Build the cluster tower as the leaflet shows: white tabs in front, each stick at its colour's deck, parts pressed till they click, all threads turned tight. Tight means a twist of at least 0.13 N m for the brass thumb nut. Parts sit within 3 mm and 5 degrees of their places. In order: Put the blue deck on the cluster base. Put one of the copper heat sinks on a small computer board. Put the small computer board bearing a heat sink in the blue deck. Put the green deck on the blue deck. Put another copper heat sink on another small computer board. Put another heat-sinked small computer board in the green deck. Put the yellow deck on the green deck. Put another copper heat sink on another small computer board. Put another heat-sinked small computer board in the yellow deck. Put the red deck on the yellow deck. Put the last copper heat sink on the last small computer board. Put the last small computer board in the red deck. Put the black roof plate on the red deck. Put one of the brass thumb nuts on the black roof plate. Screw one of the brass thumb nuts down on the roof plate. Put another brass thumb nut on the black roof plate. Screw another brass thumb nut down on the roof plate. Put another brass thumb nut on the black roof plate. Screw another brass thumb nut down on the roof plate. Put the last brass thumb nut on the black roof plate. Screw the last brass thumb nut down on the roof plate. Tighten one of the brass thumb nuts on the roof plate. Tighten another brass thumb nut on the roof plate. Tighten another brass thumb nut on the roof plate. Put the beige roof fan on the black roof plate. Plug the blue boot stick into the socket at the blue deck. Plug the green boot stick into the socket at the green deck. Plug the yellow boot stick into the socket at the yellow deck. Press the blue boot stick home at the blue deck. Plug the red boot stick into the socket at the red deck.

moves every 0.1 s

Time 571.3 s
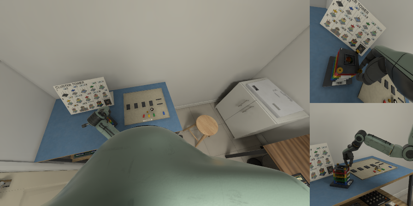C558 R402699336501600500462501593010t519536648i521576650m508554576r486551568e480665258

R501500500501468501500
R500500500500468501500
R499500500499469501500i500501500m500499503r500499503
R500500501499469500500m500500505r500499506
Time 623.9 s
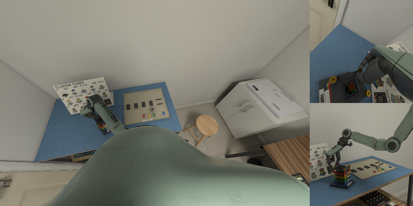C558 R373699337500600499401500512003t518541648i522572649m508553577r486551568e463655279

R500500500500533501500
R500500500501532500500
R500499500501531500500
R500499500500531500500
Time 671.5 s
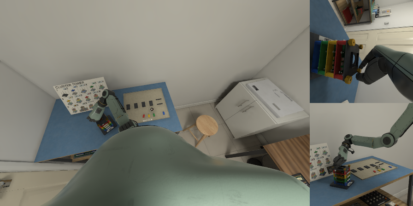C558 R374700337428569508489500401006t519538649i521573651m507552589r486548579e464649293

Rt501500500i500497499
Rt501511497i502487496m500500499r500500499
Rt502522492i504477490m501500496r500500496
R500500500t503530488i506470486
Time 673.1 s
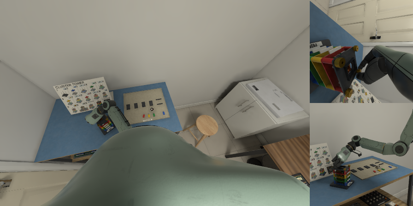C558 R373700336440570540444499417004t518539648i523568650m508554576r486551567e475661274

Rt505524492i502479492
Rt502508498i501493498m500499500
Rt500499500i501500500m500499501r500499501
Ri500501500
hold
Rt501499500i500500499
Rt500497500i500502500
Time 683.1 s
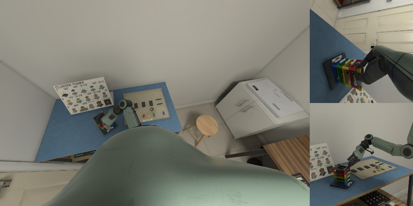C558 R402699332436569534453500412007t520537649i521573651m508552589r486548580e487665266

Rt500505500i500498500
R500501500t500501500i500497499
Rt501510496i502487495m500500499r500500499
Rt502519493i504478492m500500496r500500496
R499501500500504500500t503524491i505475490
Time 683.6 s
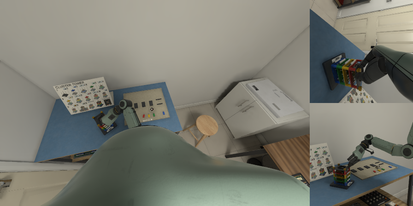C558 R402700332436569534453500412002t520540648i521570650m508552588r486549578e487665266

R499501499500511500500t503526491i505473489m500500496r500500496
R500502497501515499500t502528489i504471487m500500496r500500497
R500503497501517499500m500500496r500500497
R499501497500518500500t504529489m500500496r500501497
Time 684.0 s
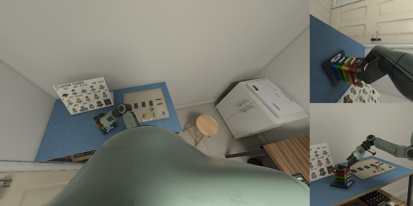C558 R401700332445569546437500423001t519540648i522569650m508552582r486549573e490667258

R499501497500518500500m500500496r500501497
R499501497501518500500
R499501498501518500500i505473488m500500497r500501497
R499501498500517500500
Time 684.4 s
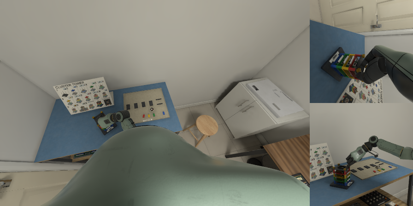C558 R401700332459569559418500443002t519540648i522568650m508553578r486550570e495668249

R499501497500516500500t505529488m500501498r500501498
R499501497501512500500
R500501498501506500500
hold
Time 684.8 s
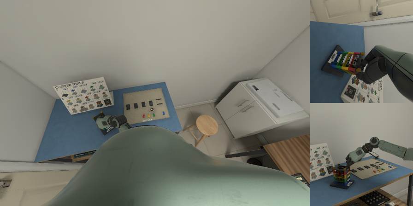C558 R401699332469569565409500458002t519540648i522569650m508553576r486551568e497668244

hold
Rt503522492i503479491r500501499
Rt501508498i501493498r500501500
R500500498t500499500i501500500r500499500
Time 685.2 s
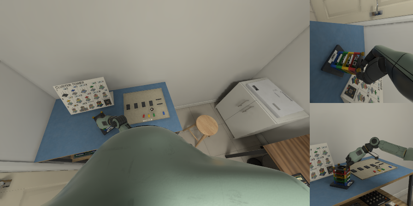C558 R401700332469569566409500458003t519539648i522569650m508554576r486552567e498668244

Ri500501500r500499501
hold
Rt500501500i500501500
Rt500499500i500503500
Rt501496500i500507500m500500502r500499503
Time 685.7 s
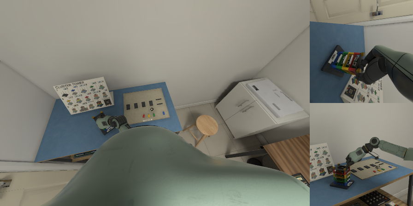C558 R401700332470569566409500458007t519537649i522571650m508554576r486551568e498668244

Ri499508500m500497505r500499506
Ri499508500m500499508r500499507
Rt500501500i499506500m500500505r500499507
Ri499503500m500500503r500499505
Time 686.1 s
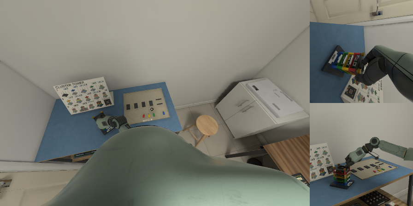C558 R401700332470569566409500458014t520533649i521580650m508552583r486549575e498668244

Rt500501500i499500500m500500503
Ri500497500r500500502
Ri500496500m500500503r500500501
R500500500500499500500m500500503
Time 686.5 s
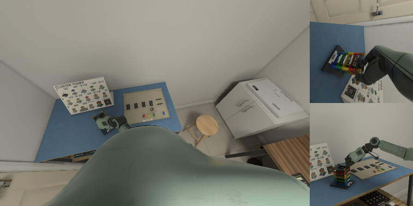C558 R401700332470569566409500458012t520535649i520579650m508552586r486548580e498668244

R502500500499494500500
R503500501499488500500m500501502
R503500502500485500500
R503501502500484500500
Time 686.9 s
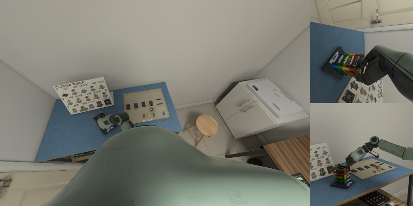C558 R402700332460569560417500444012t520534649i520578650m508552589r486548580e496668247

R502500502499484500500
R502500502499484500500
R502501502500484499500
R501500502500485499500
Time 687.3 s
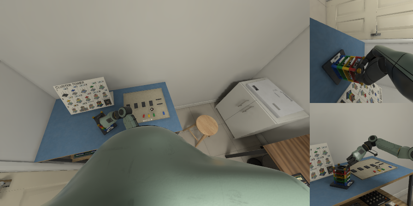C558 R402700332446569548433500426012t520534649i520578650m508552589r486548580e492667255

R501500502499485500500
R501500502499486500500
R501500502500492499500
hold
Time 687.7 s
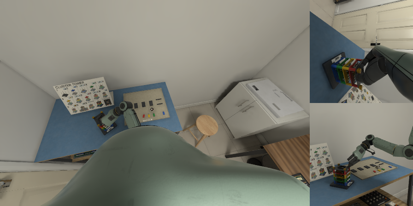C558 R402700332438569537448500415012t520534649i520578650m508552589r486548580e489666262

hold
R500499499500500500500t500502500i500499500
Rt500505500i501496500
Ri501496500
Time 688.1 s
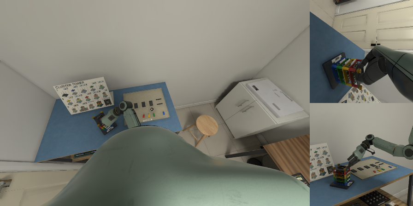C558 R402699332438569537448500414009t520536649i521577650m508552589r486548580e488666263

Rt500505500i501495500
Rt500499500i500496500
Rt500499500i500495500
Rt500507498i500495498
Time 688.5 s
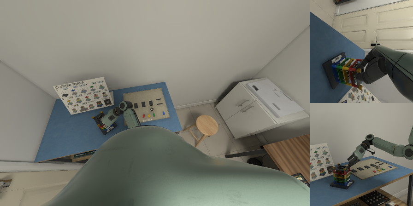C558 R402699332438569537448500414006t520537649i521572651m508552589r486548580e488666263

Rt502519494i503484494m500500497r500500497
Rt503529489i505475489m500499496r500500496
Rt503530488i505473488m500500496
R501501499500501500500t503529489m500500496r500500497
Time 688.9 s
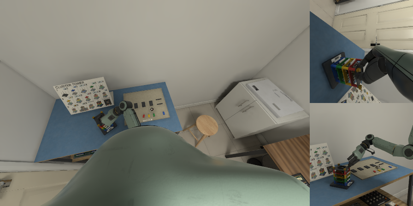C558 R402699332438569537448500414002t520541648i524571650m508552586r486548576e488666263

R501502498500506500500m500500496r500500497
R499501498500512499500m500500496r500500497
R499501498500516499500m500500496r500501497
R499501497500516500500t504529489m500500496r500501497
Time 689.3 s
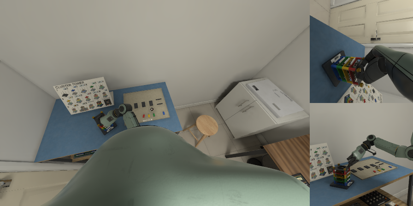C558 R402699332445570546436499423002t519541648i522570649m508552580r486549572e491667257

R499501497500516500500
R499501497500516500500m500501497r500501497
R499501497501516500500
R498501497501516500500
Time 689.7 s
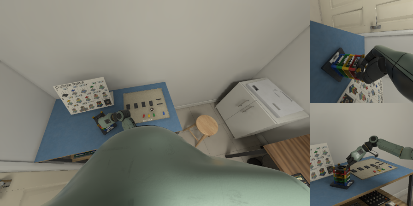C558 R402699332457570558419499441002t519540648i522570649m508553577r486550569e495668249

R498501497500516500500t505529488i504475489m500501499r500502499
R499501497500514500500
R499500498501509500500
hold
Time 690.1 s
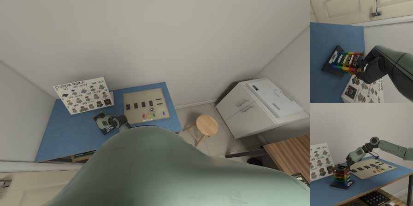C558 R401700332470570565409500458003t519541648i522570649m508554576r486552568e498668244

hold
Rt504522492i503481492
Rt501508498i501493498
Rt500499500i501500500
Ri500501500
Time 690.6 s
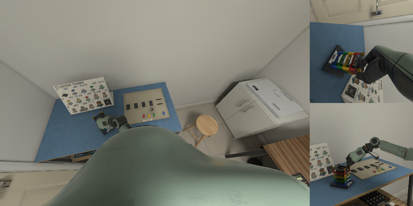C558 R401700332470569565409500458004t519540648i521571649m508554576r486552568e498668244

hold
Rt501500500i500501500
Rt501498500i500502500
Ri499503500
Rt500498499i499503500
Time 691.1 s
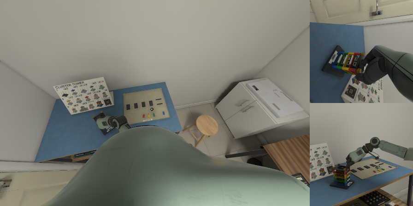C558 R401700332470569565409500458009t519536649i521574649m508554576r486552568e498668244

Rm500500501r500500501
Rt500499500m500500502r500498505
Ri500501501m500498508r500499506
Rm500499505r500499506
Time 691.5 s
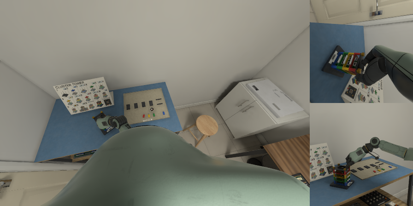C558 R401700332470569565409500458011t519535648i521577650m509553579r486551572e498668244

Ri500501500m499499508r500499506
Rm499500506r500498505
R500500500500499500500m500500506
R501500500500493500500r500499502
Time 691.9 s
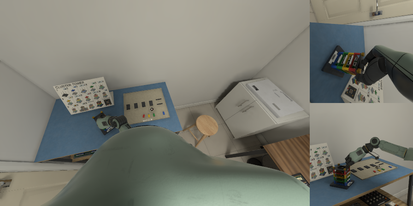C558 R401700332469569565409500458011t519535648i521578650m508552587r486549578e498668244

R502501501500488499500m500500502
R503501502499485499500
R502501502499484500500
R502500502500484500500
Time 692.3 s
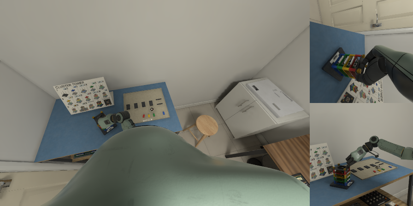C558 R402700332456570557420500439011t519535648i521578650m508552589r487548580e495668249

R502500502500484500500
R502501502499484499500
R501500502499484499500
R501500502500485500500
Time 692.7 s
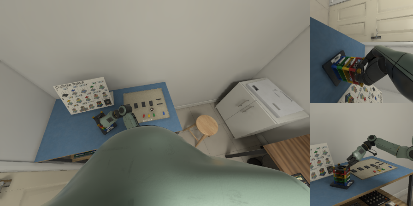C558 R402700332444570545438500422011t519535648i521578650m508552589r487548580e491667258

R501500503500487500500
R501500502499492499500
hold
R500500499500500500500
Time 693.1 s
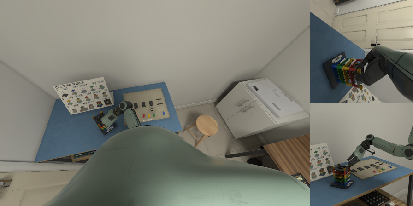C558 R402700332439570537448500414011t519535648i521578650m508552589r487548580e488666263

Rt501501500
R500500500t501504500i500496500
hold
Rt500504500i500496500
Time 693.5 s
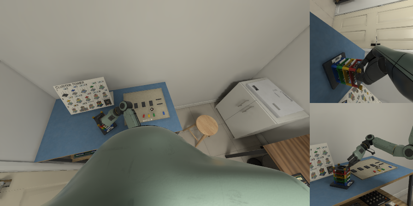C558 R402700332438569537448500415007t520537648i521575650m508552589r487548580e488666263

Rt500499500i501496500
Ri501496500
Ri501495500
Rt500506499i500495498
Rt501518495i502484494m500500497r500500497
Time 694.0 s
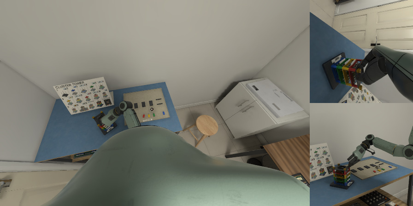C558 R402700332438569537448500415006t520537648i521571650m508552589r487548580e488666263

Rt502526491i504476490m500500496r500500496
Rt502518495i503483494
R500500499500506500500t502513496i502487495m500500496r500500497
R500500498500513499500t502515495i503484494m500500496r500500497
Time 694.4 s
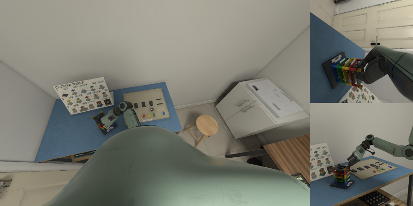C558 R402700332440570539445499416003t519540648i521571650m508552585r487548575e489666261

R499501497500516499500t502518494i503481493m500500496r500500497
R499501497501516500500t503522492i504478491m500500496r500501497
R499501498501516500500t504525491i505476490m500500496r500501497
R499501498500516500500t504528489i505474488m500500496r500501497
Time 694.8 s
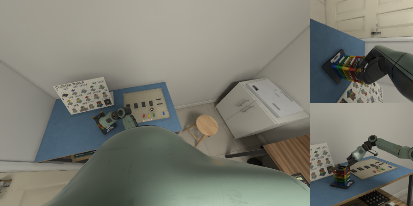C558 R401699332451570553427500432003t520540648i524570650m508553580r487549571e493667253

R499502497500516500500r500501497
R500505496500516499500t506527490i500474488m500501498
R500503498500516499500t509524491r500501498
R501502499500514500500t509514495m500501499r500502499
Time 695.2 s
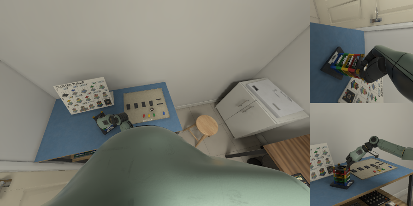C558 R401699332466570562413500451000t513553643i522566648m508553576r487550568e497668246

R503502500500508500500
R504502500500503500500
hold
hold
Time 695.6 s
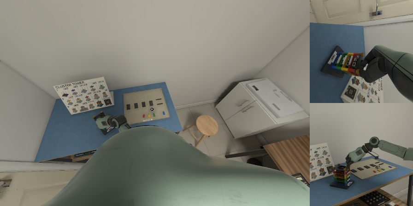C558 R401699332470570565409500458000t513553644i523566648m508554576r486552567e498668245

Rt509511496i503480492m500500501r500499501
Rt508499501i501492497m500498504r500498505
Rt506486504i499506501m500497508r500499506
Rt505481505i498511502m500499511r500497509
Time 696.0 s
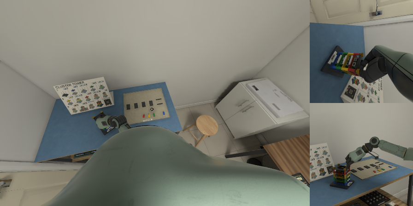C558 R401699332470570565409500458000t513552644i522569649m508552580r487550572e498668245

R502503500t507479505i499511501m500501509r500498508
Rt509482504i499507501m500502504
Ri500501500m500501502
Rt501500500
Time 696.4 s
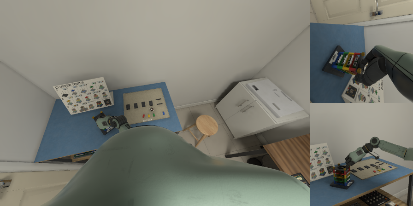C558 R401700332470570565409500458016t522530649i521578650m508553588r487548580e498668244

Rt498504499
R500500500i500501500
Rt499503500
hold
hold
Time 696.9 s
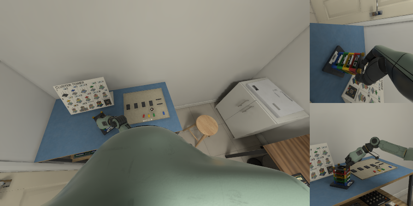C558 R401700332470570565409500458012t520534649i521578650m508553589r487548580e498668244

hold
hold
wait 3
R501500500500493500500
R502501501501487500500i499500501
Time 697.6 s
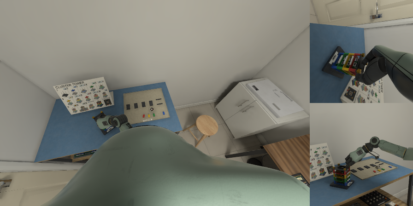C558 R402700332466570563412500452012t520535649i521578650m508553589r487548580e497668245

R503501502501484500500
R502500502500483500500
R502501502499483500500i500499499
R502501502499484500500
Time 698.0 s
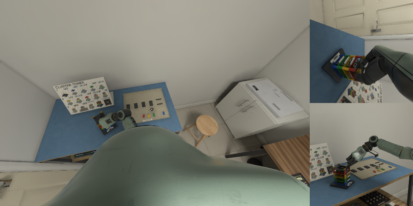C558 R402700332450569552427500431012t520535649i520577650m508553589r487548580e494667251

R501500502500485499500i500500499
R501500502500486499500
R501500502500491500500
hold
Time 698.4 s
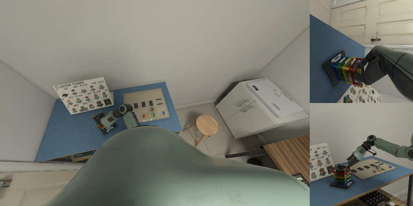C558 R402700332442569544439500420012t520535649i521577650m508553589r487548580e491667258

hold
Rt499502500
Rt499505500i500497501
Rt500505500
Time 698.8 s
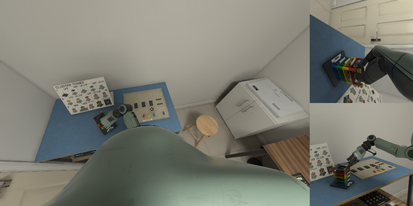C558 R402700332442569544440500420008t519537649i521577651m508553589r487548580e490667258

Rt500505500i500495500
Rt500500499i501493500
Rt500499500i501493500
hold
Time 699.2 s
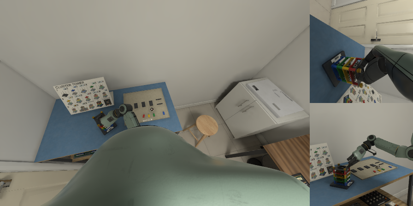C558 R402699332442569544440500420006t519537649i521572651m508553589r487548580e490667258

Rt501513497i502489496m500500499r500500499
Rt503525492i504479491m500499496r500500496
Rt504533487i506471486
R500501500500501499500m500500496r500500496
